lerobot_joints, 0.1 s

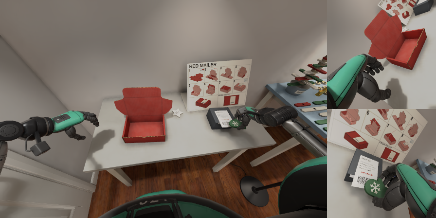R joints -29 51 21 119 34 -60 37, 388 -440 111, 2 3 -100, 93 -37 1, 45, tips 15 16 124, 21 81 125, 4 71 123, -13 71 121, -27 72 109. L joints -10 32 16 125 62 -74 -31, 400 258 173, 14 -12 -98, -74 64 -18, 53, tips 15 -13 124, 21 -81 125, 4 -81 125, -13 -81 122, -27 -83 109. Torso joints 332. Base. Head -8 46. Camera 99 -11 606, 65 -10 -75, -14 -99 1
{"right_j1.pos": -29.3, "right_j2.pos": 50.8, "right_j3.pos": 21.5, "right_j4.pos": 118.6, "right_j5.pos": 34.3, "right_j6.pos": -59.6, "right_j7.pos": 36.9, "right_grip.pos": 47, "right_thumb_x.pos": 15.0, "right_thumb_y.pos": 15.6, "right_thumb_z.pos": 124.2, "right_index_x.pos": 20.8, "right_index_y.pos": 80.7, "right_index_z.pos": 125.3, "right_middle_x.pos": 3.7, "right_middle_y.pos": 70.5, "right_middle_z.pos": 123.5, "right_ring_x.pos": -12.7, "right_ring_y.pos": 70.8, "right_ring_z.pos": 121.5, "right_little_x.pos": -27.3, "right_little_y.pos": 72.3, "right_little_z.pos": 109.4, "left_j1.pos": -9.7, "left_j2.pos": 31.6, "left_j3.pos": 15.6, "left_j4.pos": 125.1, "left_j5.pos": 62.4, "left_j6.pos": -74.4, "left_j7.pos": -31.3, "left_grip.pos": 55, "left_thumb_x.pos": 15.2, "left_thumb_y.pos": -12.6, "left_thumb_z.pos": 124.1, "left_index_x.pos": 21.0, "left_index_y.pos": -80.5, "left_index_z.pos": 125.3, "left_middle_x.pos": 4.3, "left_middle_y.pos": -80.7, "left_middle_z.pos": 125.2, "left_ring_x.pos": -12.7, "left_ring_y.pos": -81.0, "left_ring_z.pos": 122.0, "left_little_x.pos": -27.4, "left_little_y.pos": -82.9, "left_little_z.pos": 109.4, "t1.pos": 331.6, "forward.pos": 0.0, "left.pos": 0.0, "turn_left.pos": 0.0, "pan.pos": -8.0, "tilt.pos": 46.0}

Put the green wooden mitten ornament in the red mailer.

{"right_j1.pos": -25.9, "right_j2.pos": 54.3, "right_j3.pos": 13.3, "right_j4.pos": 123.2, "right_j5.pos": 36.7, "right_j6.pos": -57.9, "right_j7.pos": 32.3, "right_grip.pos": 31, "right_thumb_x.pos": 17.0, "right_thumb_y.pos": 33.2, "right_thumb_z.pos": 121.3, "right_index_x.pos": 20.4, "right_index_y.pos": 66.3, "right_index_z.pos": 123.5, "right_middle_x.pos": 3.8, "right_middle_y.pos": 70.0, "right_middle_z.pos": 123.8, "right_ring_x.pos": -12.7, "right_ring_y.pos": 71.0, "right_ring_z.pos": 121.5, "right_little_x.pos": -27.4, "right_little_y.pos": 72.9, "right_little_z.pos": 109.4, "left_j1.pos": -9.7, "left_j2.pos": 31.6, "left_j3.pos": 15.5, "left_j4.pos": 125.1, "left_j5.pos": 62.3, "left_j6.pos": -74.3, "left_j7.pos": -31.4, "left_grip.pos": 55, "left_thumb_x.pos": 15.3, "left_thumb_y.pos": -12.4, "left_thumb_z.pos": 124.2, "left_index_x.pos": 21.0, "left_index_y.pos": -80.7, "left_index_z.pos": 125.3, "left_middle_x.pos": 4.3, "left_middle_y.pos": -80.8, "left_middle_z.pos": 125.2, "left_ring_x.pos": -12.7, "left_ring_y.pos": -81.1, "left_ring_z.pos": 122.0, "left_little_x.pos": -27.3, "left_little_y.pos": -83.0, "left_little_z.pos": 109.4, "t1.pos": 331.9, "forward.pos": 0.0, "left.pos": 0.0, "turn_left.pos": 0.0, "pan.pos": -8.0, "tilt.pos": 46.0}
